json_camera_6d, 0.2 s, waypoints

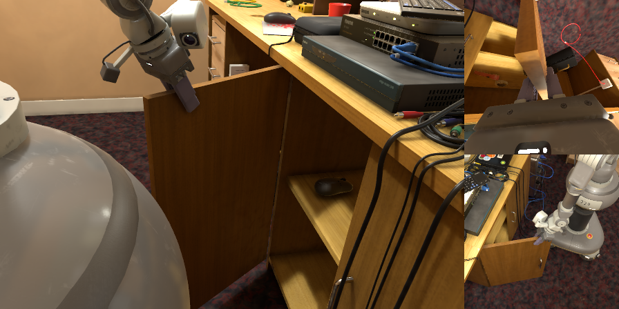R -89 -104 663, 31 62 72, -68 -39 62, 23. Camera 929, 4 -87 -50
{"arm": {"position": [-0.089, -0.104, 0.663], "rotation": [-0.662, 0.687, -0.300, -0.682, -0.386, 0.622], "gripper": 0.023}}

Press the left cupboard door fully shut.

{"arm": {"position": [-0.009, -0.071, 0.613], "rotation": [-0.426, 0.783, -0.454, -0.886, -0.261, 0.383], "gripper": 0.000}}
